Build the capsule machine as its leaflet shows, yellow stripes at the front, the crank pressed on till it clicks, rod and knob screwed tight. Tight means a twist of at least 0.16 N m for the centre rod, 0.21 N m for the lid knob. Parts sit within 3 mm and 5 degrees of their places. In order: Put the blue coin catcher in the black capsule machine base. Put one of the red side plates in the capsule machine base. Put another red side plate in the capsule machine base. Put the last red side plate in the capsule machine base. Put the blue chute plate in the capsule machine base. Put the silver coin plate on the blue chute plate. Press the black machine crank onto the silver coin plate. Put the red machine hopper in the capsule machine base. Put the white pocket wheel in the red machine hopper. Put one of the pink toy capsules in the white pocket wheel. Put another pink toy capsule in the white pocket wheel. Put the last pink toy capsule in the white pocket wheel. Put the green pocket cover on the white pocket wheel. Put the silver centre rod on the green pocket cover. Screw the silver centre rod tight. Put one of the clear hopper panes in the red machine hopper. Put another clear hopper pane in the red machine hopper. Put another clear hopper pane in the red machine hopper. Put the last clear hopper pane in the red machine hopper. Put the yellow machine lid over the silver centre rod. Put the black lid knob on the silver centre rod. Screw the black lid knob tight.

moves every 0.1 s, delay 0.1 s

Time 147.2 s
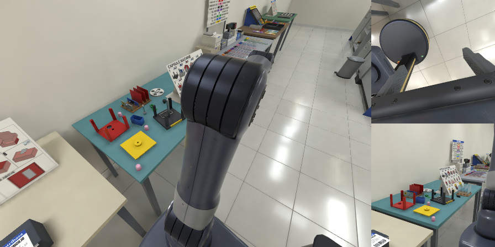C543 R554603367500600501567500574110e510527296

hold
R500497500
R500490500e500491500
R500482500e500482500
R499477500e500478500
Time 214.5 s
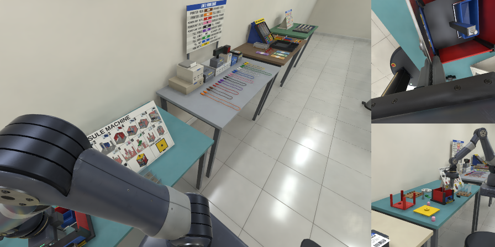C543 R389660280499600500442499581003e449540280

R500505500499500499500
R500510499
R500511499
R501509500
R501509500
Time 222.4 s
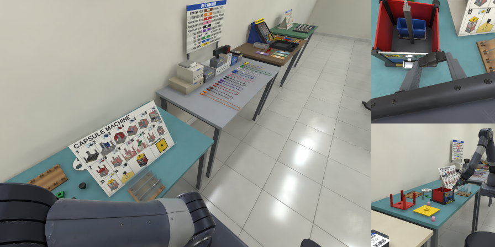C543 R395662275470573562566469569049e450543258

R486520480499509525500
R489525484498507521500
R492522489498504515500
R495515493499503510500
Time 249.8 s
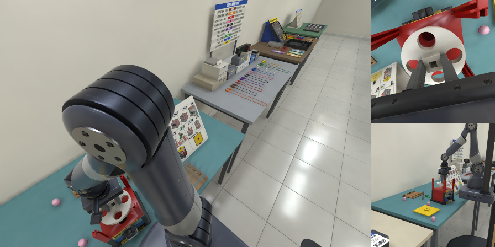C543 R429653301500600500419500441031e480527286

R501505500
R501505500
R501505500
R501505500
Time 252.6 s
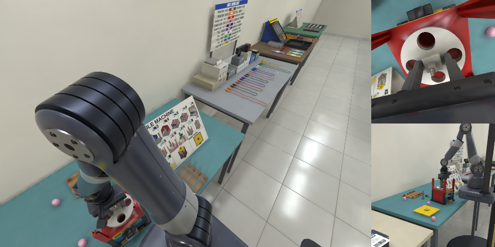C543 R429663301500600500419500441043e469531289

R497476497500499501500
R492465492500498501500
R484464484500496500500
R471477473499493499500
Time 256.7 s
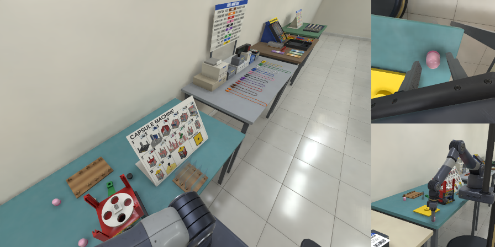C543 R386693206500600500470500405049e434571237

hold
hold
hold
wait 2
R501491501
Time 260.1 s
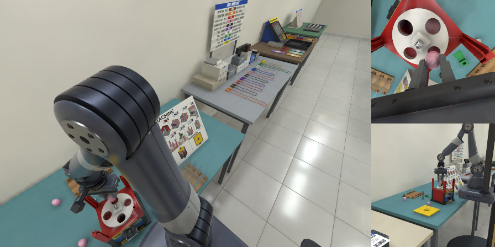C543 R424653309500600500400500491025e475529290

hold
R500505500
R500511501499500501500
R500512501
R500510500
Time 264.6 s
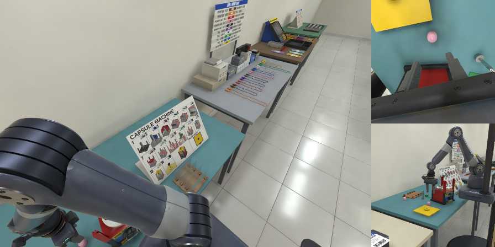C543 R395670282500600500424500564050e446543281

R493527493500506501500
R496517496500504501500
R499507498
hold
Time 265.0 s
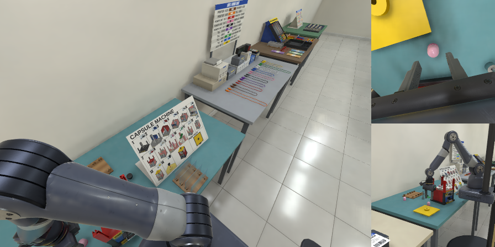C543 R392683279500600500431500572050e436552279

hold
R500500500
R499508500
R498516500499500500500
R499518500
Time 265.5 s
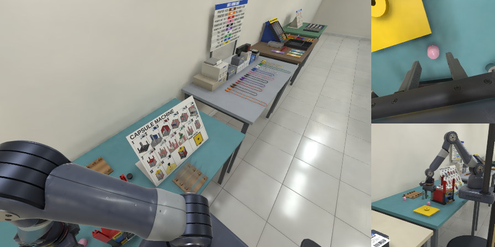C543 R391685278500600500431500572050e434553279

R500516500
R501512500
R501508500
hold
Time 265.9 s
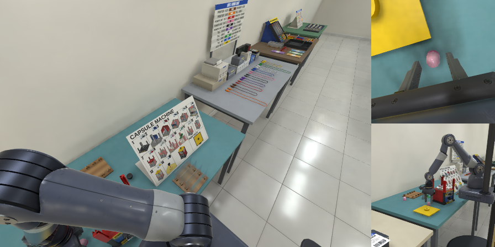C543 R391692278500600500431501572050e430558279

hold
R501499500500500501472
hold
hold
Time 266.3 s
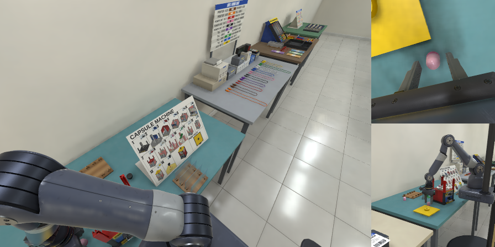C543 R391693278500600500431500572047e429559279

hold
hold
hold
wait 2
R501492500
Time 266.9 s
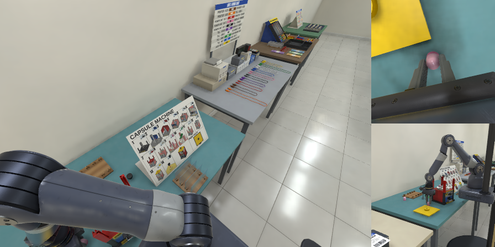C543 R391693278500600500431500572025e430559279

R502483501
R504478502500501500500
R507475504
R512469507500501500500
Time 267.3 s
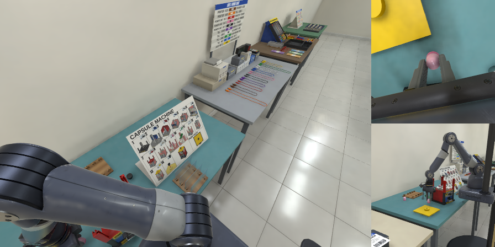C543 R392686279499600500432500573025e433554279

R516462510500502500500
R519458511500503499500
R520456511500503499500
R520456511500502500500
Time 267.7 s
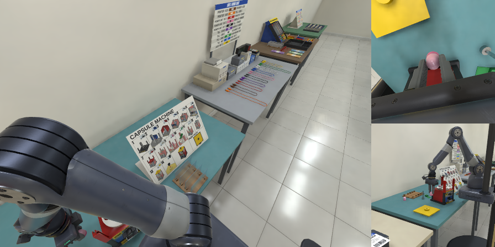C543 R399669283500600500434500575025e446543281

R519456511500502500500
R519456511500503500500
R520459511500503499500
R522473513500503499500
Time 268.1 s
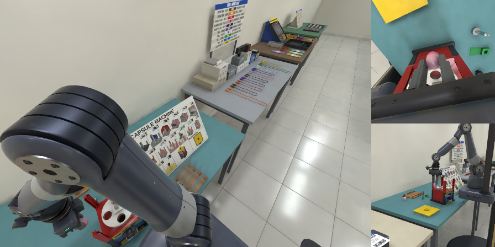C543 R406652287499600499436500577025e465532283

R523490514500503500500
R524508514500503500500
R522520513501503500500
R517520510
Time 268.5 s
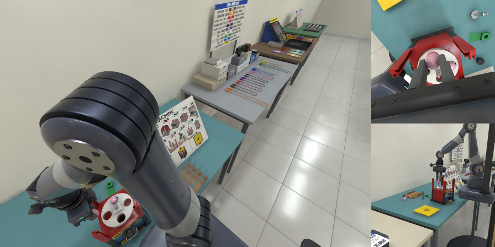C543 R417648293499600499441500580025e476528284

R511513506500501499500
R506506503
hold
hold
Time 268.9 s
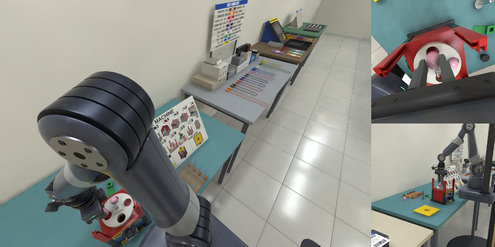C543 R421653295500600500442500581025e474529285

hold
R500504500500500501500
R500510499
R501511499
R501509500
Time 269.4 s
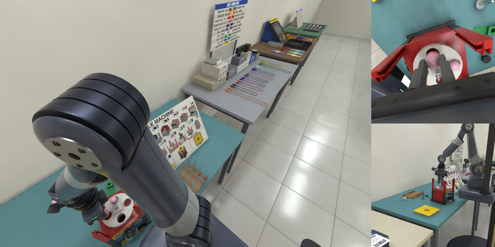C543 R421656295500600500442500581025e472529285

R500508500
R500509500
R500508501
R501507501
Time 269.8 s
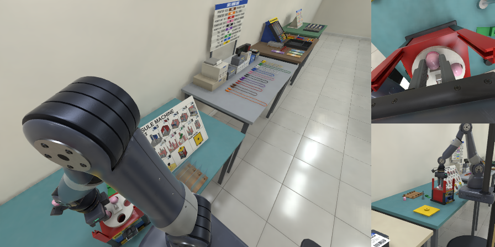C543 R421660295499600500442500581025e468531286

R501508500
R501507500
R501504500
hold
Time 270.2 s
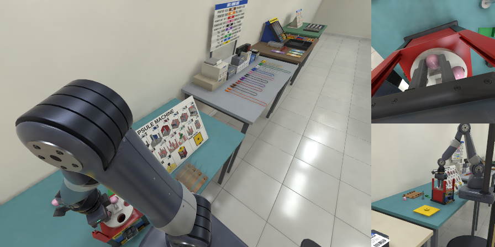C543 R421663295499600500442500581025e465532287

hold
R501500500
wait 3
R501500501500500500512
hold
hold
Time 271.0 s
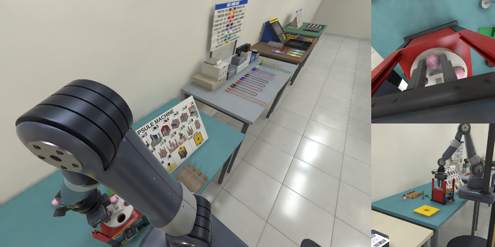C543 R421663295499600500442500581034e465532287

R500499500
R500496500
R501487500
R500476501
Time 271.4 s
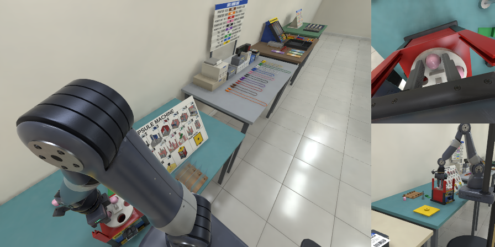C543 R421661295499600500442500581037e466532287

R496465502
R491456503
R486449505
R477453507500501500513
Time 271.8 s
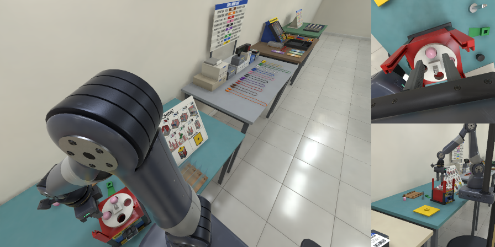C543 R418645296499600500442500581037e477528285

R461472511
R448495515
R445515516
R447527515500501500500
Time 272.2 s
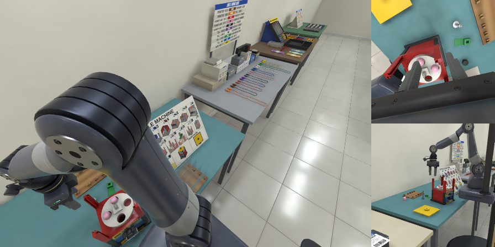C543 R400636301499600500442500582050e472529286

R450535514
R452538514
R453539514
R454539513500501501500
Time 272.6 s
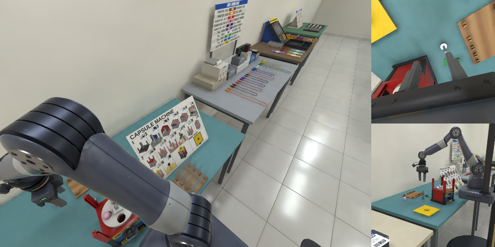C543 R378651307500600500443500582050e449542292

R454539513
R454539513
R454539513
R457536512500501500500
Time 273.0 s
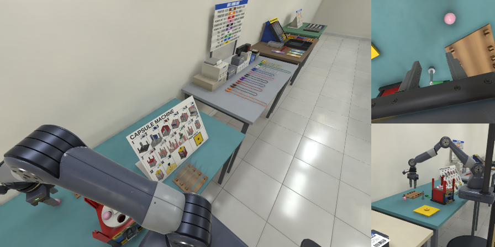C543 R357668313500600499444501583050e429561296

R463532510
R472525508
R481517506
R488510504
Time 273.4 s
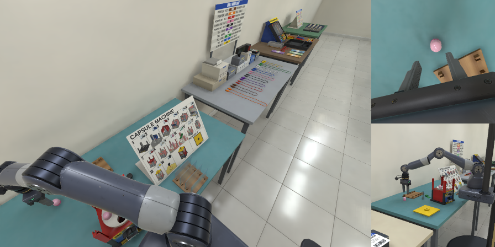C543 R343679317501600499444501583050e418584300

R495504501
R500501500
hold
hold
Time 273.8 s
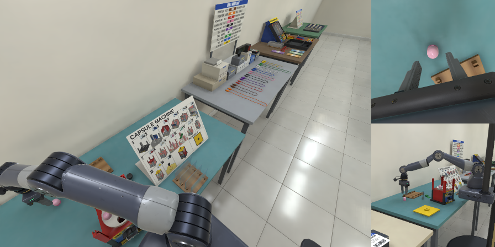C543 R340682318500600499444501583050e416590300

hold
hold
R501499499
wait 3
R502508500501500501500
R502517500
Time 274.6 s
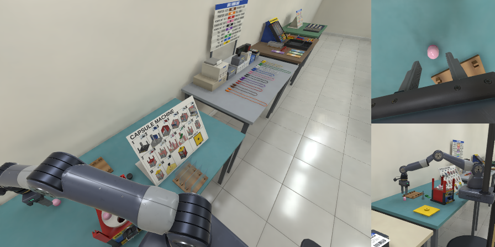C543 R340683318500600499444501583050e416590300

R502520500
R501518500
R501513500
R501508500
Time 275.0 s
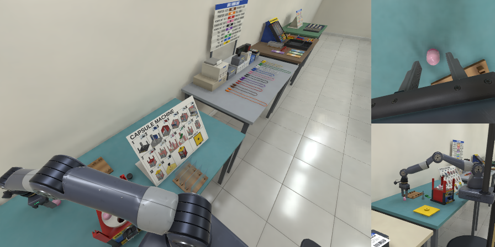C543 R340691318500600500444500583050e415594300

R501503500
hold
hold
R501499500500500500472
